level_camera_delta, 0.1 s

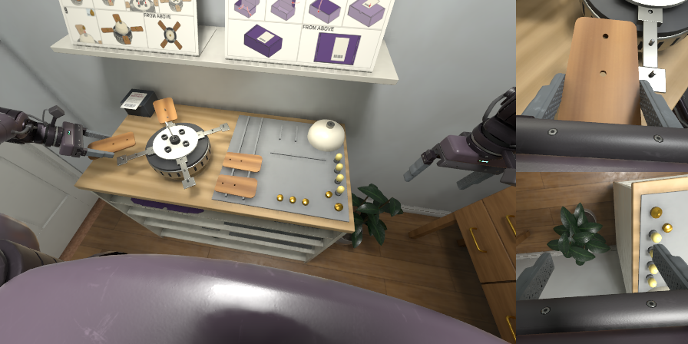R 421 403 239, 0 100 0, -98 0 18, 110. L -530 542 459, 63 71 32, 45 0 -89, 78. Base. Head 10 57. Camera 1496, 0 84 54, 100 0 0

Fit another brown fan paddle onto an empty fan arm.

R500500500 L499502495500503499490 B500500500
